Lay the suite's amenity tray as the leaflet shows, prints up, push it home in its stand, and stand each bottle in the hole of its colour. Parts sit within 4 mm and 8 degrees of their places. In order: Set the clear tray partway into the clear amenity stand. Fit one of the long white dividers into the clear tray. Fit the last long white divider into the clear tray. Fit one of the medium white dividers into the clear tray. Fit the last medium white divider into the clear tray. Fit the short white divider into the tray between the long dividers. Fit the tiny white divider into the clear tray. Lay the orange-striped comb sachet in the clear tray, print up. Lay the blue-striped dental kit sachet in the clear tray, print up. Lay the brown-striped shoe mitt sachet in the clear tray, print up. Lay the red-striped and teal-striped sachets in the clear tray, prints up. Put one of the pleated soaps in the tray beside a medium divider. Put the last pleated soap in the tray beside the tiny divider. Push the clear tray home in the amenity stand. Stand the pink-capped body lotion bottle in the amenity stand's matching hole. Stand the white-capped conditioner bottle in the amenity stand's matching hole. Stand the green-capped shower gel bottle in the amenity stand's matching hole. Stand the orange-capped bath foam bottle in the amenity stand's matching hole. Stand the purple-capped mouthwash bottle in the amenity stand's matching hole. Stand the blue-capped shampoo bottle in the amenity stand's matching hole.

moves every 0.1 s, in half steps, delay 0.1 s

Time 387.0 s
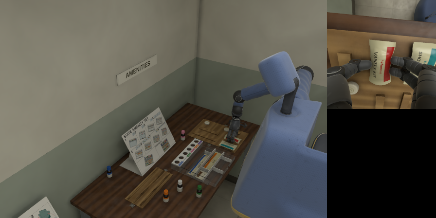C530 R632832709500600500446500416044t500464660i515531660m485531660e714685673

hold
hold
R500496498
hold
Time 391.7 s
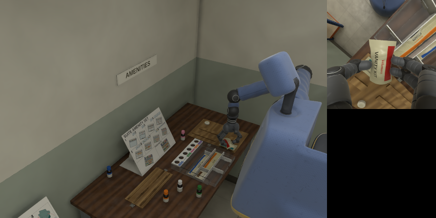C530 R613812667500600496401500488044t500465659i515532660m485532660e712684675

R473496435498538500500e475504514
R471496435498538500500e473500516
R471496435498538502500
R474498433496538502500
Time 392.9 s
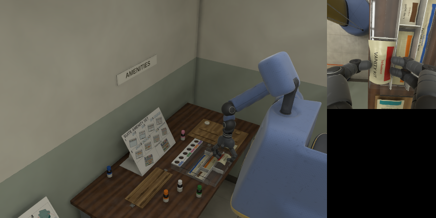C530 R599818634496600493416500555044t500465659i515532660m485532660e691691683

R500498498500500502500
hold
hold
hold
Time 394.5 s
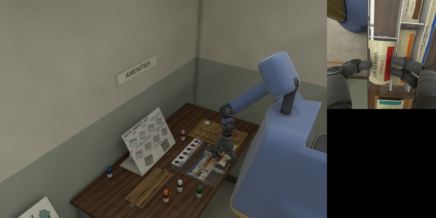C530 R598821634499600499417500555044t500465659i515532660m485532660e685694685

R502520496502500498500
R500518496e496502504
R500510496
R498502498
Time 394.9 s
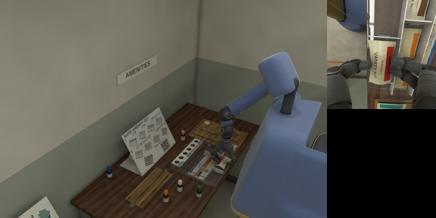C530 R599825634500600499417500555044t500465659i515532660m485532660e682695685

hold
hold
hold
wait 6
R500484498
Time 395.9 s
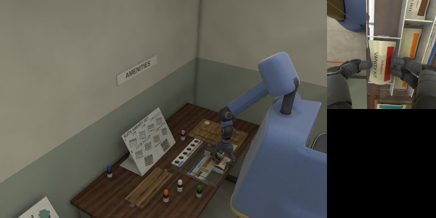C530 R599825634500600500417500555044t500465659i515532660m485532660e682695685

R500474498t500499506i500502505m500502505
R500474496t500494513i500508512m500506511
R500476496t500489514i500510513m500507512
R500468498t500492509i500506508m500510511
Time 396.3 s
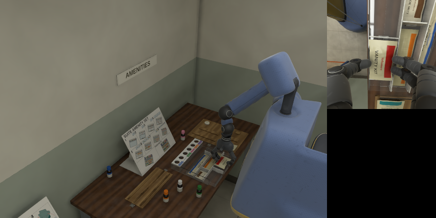C530 R599820634500600500416500555058t500459671i515540671m485538670e684694685

R500460498t500495504i500506505
R500462496502500498500t500497502
R500468496t500499500
R498480498t500501499
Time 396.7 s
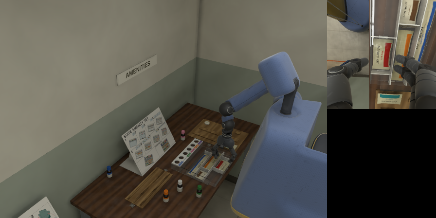C530 R599813634500600500417500555070t500453676i515546676m485545676e685691685

hold
R500498496t500499500
Rt500499500
hold
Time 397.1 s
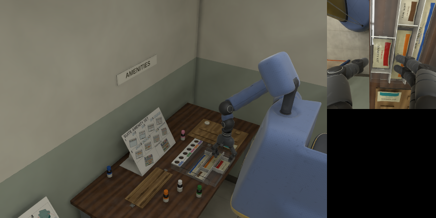C530 R599812634500600500417500555070t500453675i515546676m485546676e684691685

hold
R500498496
R501498494
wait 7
R503498508500490500500t500502499i500499500m500499500
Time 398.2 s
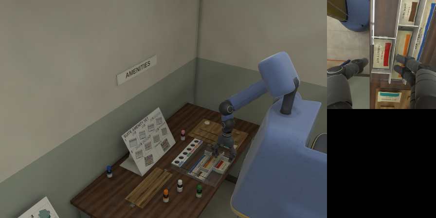C530 R599812633500600500417500555070t500453675i515546676m485545676e684691685

R508498521500480500500t500506499i500494499m500495499
R513498531500472500500t500502496i500496495m500497495
R517498538500468500500t500504499i500496499m500497499
R517500540500464500500t500511497i500492498m500492498
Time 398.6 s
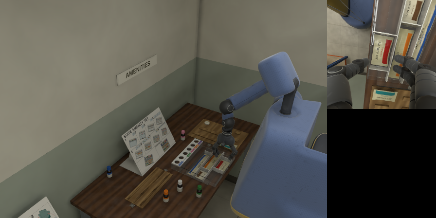C530 R600813638500600500410500544062t500458673i515541674m485542675e688690684

R517500540502464502500t500501500i500500499m500499500
R515498541502464502500t500504498i500496498m500496498
R516498542502464500500t500508497i500494498m500494498
R515498541500464500500t500496500i500503500m500503500
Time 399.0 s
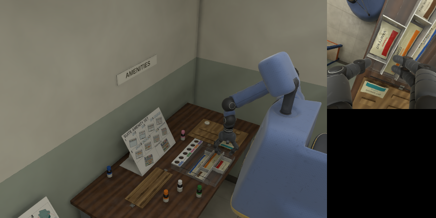C530 R604813647500600500402500519053t500462671i515538672m485538673e697688681

R515498539500464500500t500498499i500501499m500501499
R517498540502464500500t500491499i500507499m500506498
R517500540502464500500m500504498
R516500542502464500500t500495500
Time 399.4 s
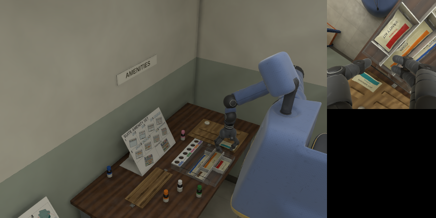C530 R607813657500600500401500488056t500460669i515539671m485539671e705686678

R516498542502464500500m500502500
R517498540500464500500
R517498540500464500500
R516498542502464500500
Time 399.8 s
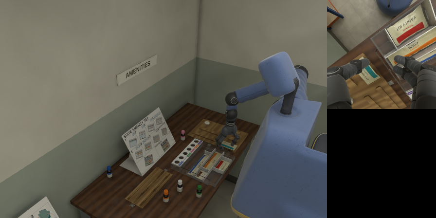C530 R611814666500600500408500462062t500457669i515542670m485541670e709685676

R516498542502464500500
R517498540502464500500
R517500540502464500500
R516500542502464500500
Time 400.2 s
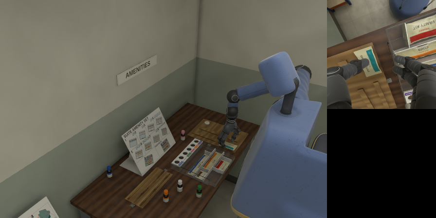C530 R614814676499600500421500438062t500457669i515542670m485541670e713684674

R515498539500466500500
R513496535500468500500
R513498531502472500500
R510502523502480498500
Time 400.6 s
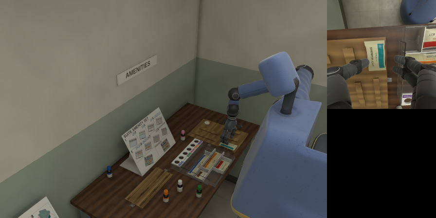C530 R617814684499600499437499422062t500457669i515542670m485541670e714684673

R505506512502488498500
R502504504
hold
R502496496500500500500
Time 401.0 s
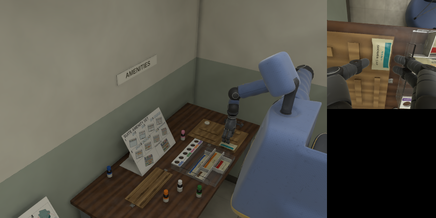C530 R618816688500600500446500416062t500457669i515542670m485541670e714684673

R500496496
R500500496
R500520496
R502540496500502502500
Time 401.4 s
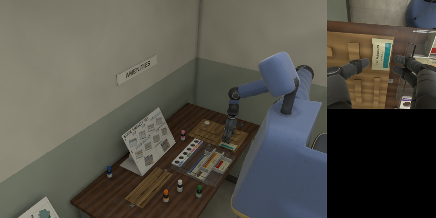C530 R618816687500600500446500416062t500457669i515542670m485541670e714684673

R502544496
R500538498
R500530496500500500500
R500520496
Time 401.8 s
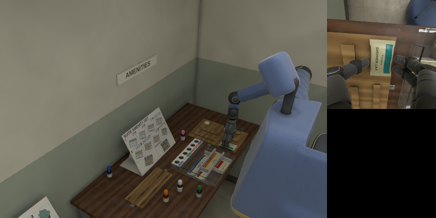C530 R618826687500600500445499417062t500457669i515542670m485541670e711686675

R502508496
R502502496
hold
R500496498
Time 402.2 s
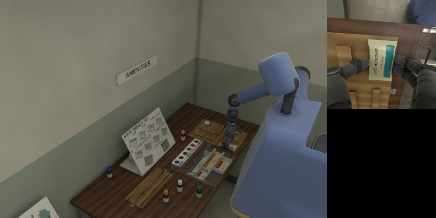C530 R619828687500600499445499417062t500457669i515542670m485541670e710686675

hold
hold
R500504498t500504495i500491490m500492490
R500510498t500506492i500490490m500490490
R502512498i500496493m500496493
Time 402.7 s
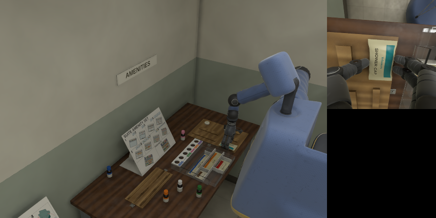C530 R619829687500600499445499417054t500459667i515536665m485536665e710687675

R502508498t500502496i500498497m500498497
R500504498t500501498
R500502500t500501497m500498499
Rt500502498i500499500
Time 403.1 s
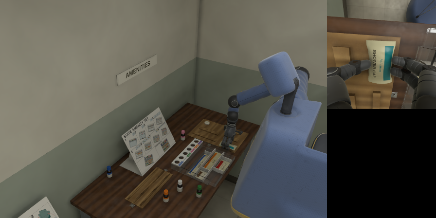C530 R619831688500600499445499417047t500463661i515532660m485533660e709687676

Rt500503499
R500496496t500500502
Rt500500501i500499500m500499500
hold
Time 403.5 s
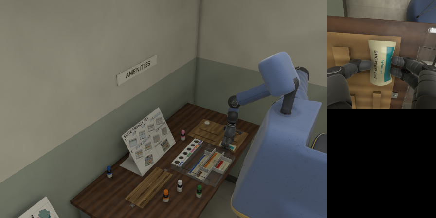C530 R619832688500600499445499417044t500465659i515532660m485532660e709687676

Ri500499500m500499500
R500496498m500499500
R500492498
R500488498i500499500
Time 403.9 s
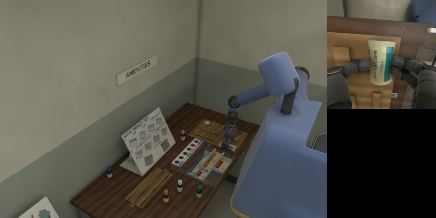C530 R619832688500600499445499417044t500465660i515531660m485531660e709687676

R500484496t500500499m500499500
R500478496
R500470498
R502462498
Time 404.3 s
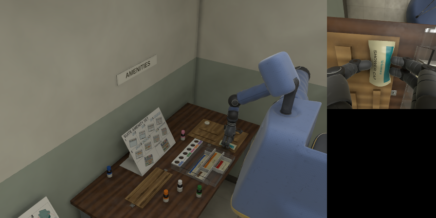C530 R619829688499600500445499417043t500465659i515530660m485530660e711687675

R502454498
R500450498498500500500
R498452498
R500460498
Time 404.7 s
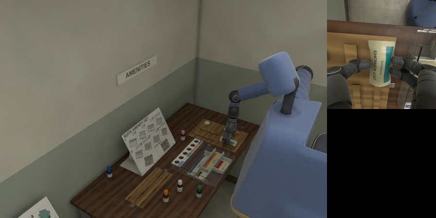C530 R619820688499600499445499417043t500465659i515530660m485530660e714684673

R500476498500500500500
hold
hold
hold
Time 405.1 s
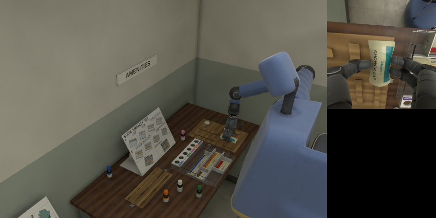C530 R619815688499600499445498417043t500465659i515530660m485530660e716683673

hold
R500496496
hold
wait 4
R493486483500508500500
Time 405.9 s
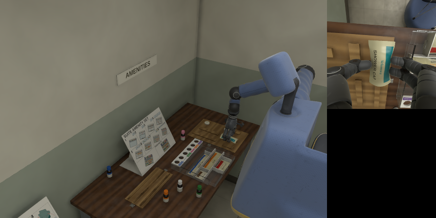C530 R619815688499600499445499417043t500465659i515530660m485530660e715683673

R487478469500516500500
R478482450500526498500
R471492435498534498500
R468496429498536498500
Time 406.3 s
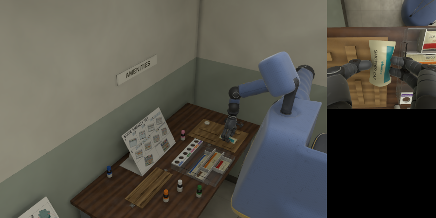C530 R615812680500600499433499425043t500465659i515530660m485530660e713684674

R470496431498536498500
R468496429498538500500
R468498429498538500500
R468498429496538500500
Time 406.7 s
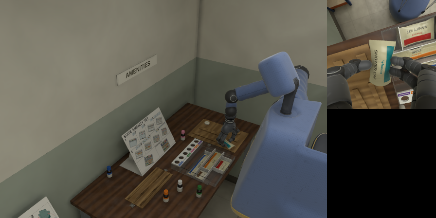C530 R609812666500600498415499447043t500465659i515530660m485530660e706687677

R468498431496536498500e462510519
R468496429496536498500e458508518
R468496429498538500500
R470498429498538500500
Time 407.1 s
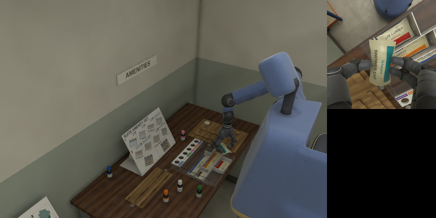C530 R602812651500600496404499472043t500465659i515530660m485530660e697690681

R470498429496536500500
R470496431496536500500
R468496429496538500500
R468498429498538500500e447518513
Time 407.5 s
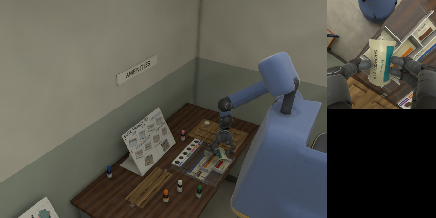C530 R595812637499600495400499500043t500465659i515530660m485530660e686694684

R470498429498536500500e445514513
R470496429496536500500
R470496429496538500500
R470498429496538500500
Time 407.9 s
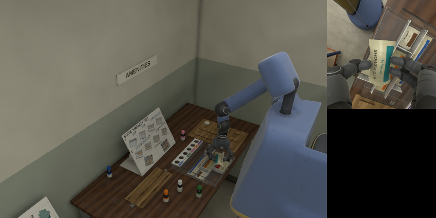C530 R589812624498600494403499524043t500465659i515530660m485530660e675697687

R470498431496536500500
R471506437498532502500
R477516446498528502500
R487526467498516500500e474520498
